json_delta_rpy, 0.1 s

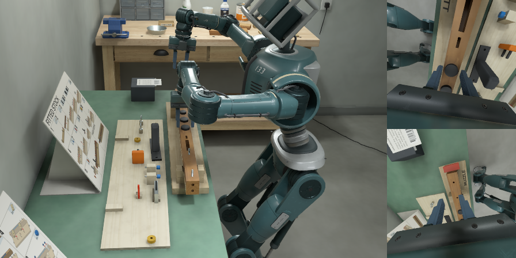R 373 -312 1082, 8 9 -99, -100 1 -8, 35. L 372 29 983, 1 1 -100, 100 0 1, 42. Base. Camera 489 1491 1733, -9 -88 -47, -100 8 3

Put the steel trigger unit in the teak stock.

{"left": {"position": {"x": 3.3, "y": 9.3, "z": 3.7}, "grip": 0.30}}
